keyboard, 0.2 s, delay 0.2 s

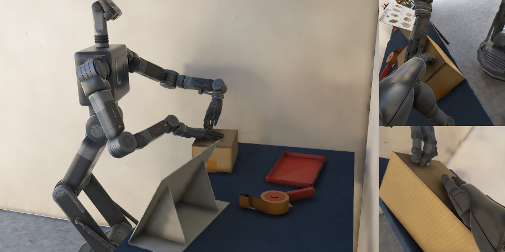R 42 751 2040, 33 93 14, 91 -36 21, 30, tips 56 104 74, 27 143 97, 5 155 100, -18 146 96, -40 122 86. L 91 708 2230, 0 100 -3, 36 3 93, 96, tips 15 36 106, 21 -130 106, 4 -130 108, -13 -131 104, -31 -125 84. Base. Camera 1592, -1 30 95, 100 4 0

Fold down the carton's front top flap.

R> d10 r51 s2 j1 x2 little 0 1 -2 L> a1 r17 s1
